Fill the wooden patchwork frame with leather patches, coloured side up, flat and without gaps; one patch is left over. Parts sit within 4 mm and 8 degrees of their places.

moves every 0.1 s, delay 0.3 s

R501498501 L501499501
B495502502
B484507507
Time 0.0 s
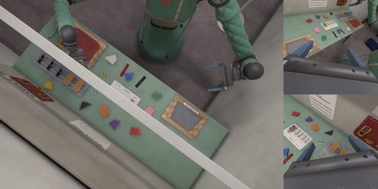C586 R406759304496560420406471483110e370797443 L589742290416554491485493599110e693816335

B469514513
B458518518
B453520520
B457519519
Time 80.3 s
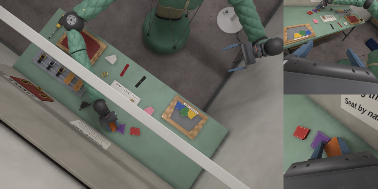C586 R456811218530565430408501461048e406747376 L617742316417554484477493597110e717816368

R499479507500504500500e502486497
R500487509500504500500
R499498510500503500500
R500502506
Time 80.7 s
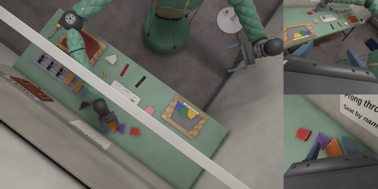C586 R455806218528566430407500463074e406744377 L617742316417554485477493597110e717816368

hold
hold
hold
R501504498500500500497
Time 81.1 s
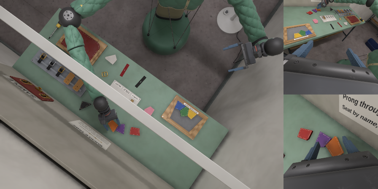C586 R455805221526566429406500466074e404740379 L617742316417554484477493597110e717816368

R502510495
R502514495
R502512498
R501507500
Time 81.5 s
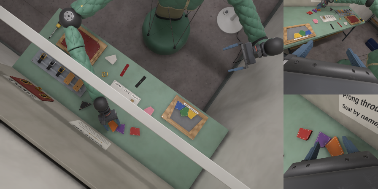C586 R455807220526566429406501466071e405740378 L617742317417554484477493597110e717816368

R500502501
R500502501
R500502501500500501497
hold
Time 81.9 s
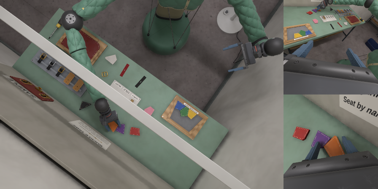C586 R456811219526566429406501466071e406743376 L617742316417554484477493597110e717816368

R500502501500500501493
hold
hold
R500502501500501501486
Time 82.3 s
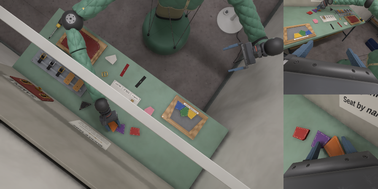C586 R456811219526565429406501466063e406743376 L617742316417554484477493597110e717816368

hold
hold
hold
R500493502501499501500
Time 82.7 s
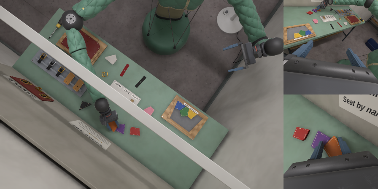C586 R456811219526565428406501467049e406743376 L617742316417554484477493597110e717816368

R501484501501497501532
R504476500500492501500
R507475502500487501500
R508480502500483500500
R509487501500481500500
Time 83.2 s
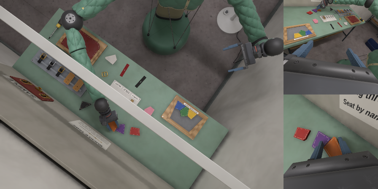C586 R456808218527566429406501465050e406743376 L617742316417554485477493597110e717816368

R509495501500481500500
R510498501500480500500
R511500501500480500500
R511501501500481500500
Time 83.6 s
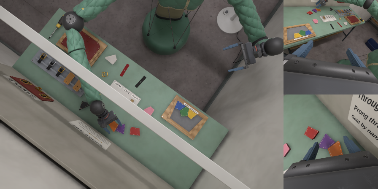C586 R459801219541566437416500445081e406748376 L617742317417554484477493597110e717816368

R512505501499483500500
R512509501499485500500
R512513500500490500500
R510513500500495500500
